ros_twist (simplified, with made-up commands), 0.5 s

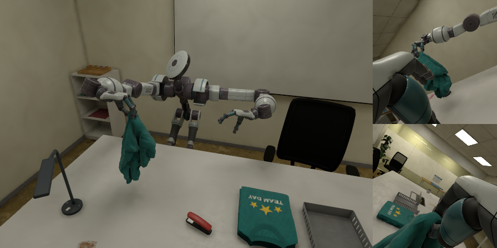R 974 -5 522, 6 52 -85, 11 85 52, 1, tips 24 50 151, 28 72 155, 6 71 155. L 603 473 335, 30 -57 -76, -34 68 -65, 119, tips 22 14 152, 30 -130 154, 6 -130 154. Base. Camera 1900 529 1051, -85 -22 -49, -26 97 1

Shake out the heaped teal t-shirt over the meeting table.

right_twist: {linear: {x: 0.000, y: 0.000, z: 0.000}, angular: {x: 0.00, y: 0.00, z: 0.00}}
right_gripper: {position: 0.000}
right_thumb: {thumb_x: 0.000, thumb_y: 0.000, thumb_z: 0.000}
right_index: {index_x: 0.000, index_y: 0.000, index_z: 0.000}
right_middle: {middle_x: 0.000, middle_y: 0.000, middle_z: 0.000}
left_twist: {linear: {x: 0.000, y: 0.000, z: 0.000}, angular: {x: 0.00, y: 0.00, z: 0.00}}
left_gripper: {position: 0.119}
left_thumb: {thumb_x: 0.000, thumb_y: 0.000, thumb_z: 0.000}
left_index: {index_x: 0.000, index_y: 0.000, index_z: 0.000}
left_middle: {middle_x: 0.000, middle_y: 0.000, middle_z: 0.000}
cmd_vel: {linear: {x: 0.000, y: 0.000}, angular: {z: 0.000}}
